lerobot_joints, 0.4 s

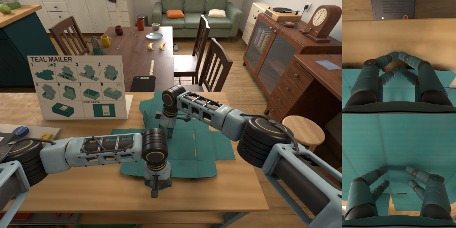R joints 70 0 -83 47 77 -72 -134, 556 31 19, 3 19 -98, -100 2 -2, 35, tips 19 -30 130, 19 21 128, -19 30 131, -19 -30 130. L joints 60 29 -87 113 65 -91 -7, 333 44 23, -6 1 -100, 2 100 1, 0, tips 19 5 130, 19 -8 130, -19 -6 130, -19 7 130. Torso joints 735. Base. Head 0 47. Camera 127 0 595, 68 0 -73, 0 -100 0
{"right_j1.pos": 69.5, "right_j2.pos": 0.3, "right_j3.pos": -82.5, "right_j4.pos": 46.6, "right_j5.pos": 77.0, "right_j6.pos": -72.4, "right_j7.pos": -134.0, "right_grip.pos": 31, "right_thumb_x.pos": 19.0, "right_thumb_y.pos": -30.2, "right_thumb_z.pos": 129.6, "right_index_x.pos": 18.6, "right_index_y.pos": 20.9, "right_index_z.pos": 128.1, "right_middle_x.pos": -18.6, "right_middle_y.pos": 30.2, "right_middle_z.pos": 130.7, "right_ring_x.pos": -18.6, "right_ring_y.pos": -30.2, "right_ring_z.pos": 130.5, "left_j1.pos": 60.0, "left_j2.pos": 28.5, "left_j3.pos": -86.9, "left_j4.pos": 113.2, "left_j5.pos": 64.7, "left_j6.pos": -90.7, "left_j7.pos": -7.3, "left_grip.pos": 0, "left_thumb_x.pos": 18.6, "left_thumb_y.pos": 4.8, "left_thumb_z.pos": 130.0, "left_index_x.pos": 18.6, "left_index_y.pos": -8.2, "left_index_z.pos": 130.2, "left_middle_x.pos": -18.6, "left_middle_y.pos": -5.8, "left_middle_z.pos": 129.6, "left_ring_x.pos": -18.6, "left_ring_y.pos": 7.2, "left_ring_z.pos": 130.1, "t1.pos": 734.8, "forward.pos": 0.0, "left.pos": 0.0, "turn_left.pos": 0.0, "pan.pos": 0.1, "tilt.pos": 46.9}

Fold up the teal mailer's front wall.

{"right_j1.pos": 68.4, "right_j2.pos": -0.8, "right_j3.pos": -82.2, "right_j4.pos": 43.2, "right_j5.pos": 77.9, "right_j6.pos": -71.3, "right_j7.pos": -136.5, "right_grip.pos": 40, "right_thumb_x.pos": 18.9, "right_thumb_y.pos": -30.9, "right_thumb_z.pos": 130.6, "right_index_x.pos": 18.6, "right_index_y.pos": 30.6, "right_index_z.pos": 131.2, "right_middle_x.pos": -18.6, "right_middle_y.pos": 30.2, "right_middle_z.pos": 130.7, "right_ring_x.pos": -18.6, "right_ring_y.pos": -30.1, "right_ring_z.pos": 130.5, "left_j1.pos": 65.7, "left_j2.pos": 26.8, "left_j3.pos": -81.0, "left_j4.pos": 107.5, "left_j5.pos": 71.6, "left_j6.pos": -95.1, "left_j7.pos": -12.8, "left_grip.pos": 0, "left_thumb_x.pos": 18.6, "left_thumb_y.pos": 2.2, "left_thumb_z.pos": 129.0, "left_index_x.pos": 18.6, "left_index_y.pos": -5.0, "left_index_z.pos": 128.7, "left_middle_x.pos": -18.6, "left_middle_y.pos": -5.0, "left_middle_z.pos": 129.3, "left_ring_x.pos": -18.6, "left_ring_y.pos": 5.2, "left_ring_z.pos": 129.5, "t1.pos": 734.1, "forward.pos": 0.1, "left.pos": 0.1, "turn_left.pos": 0.0, "pan.pos": 0.1, "tilt.pos": 46.9}
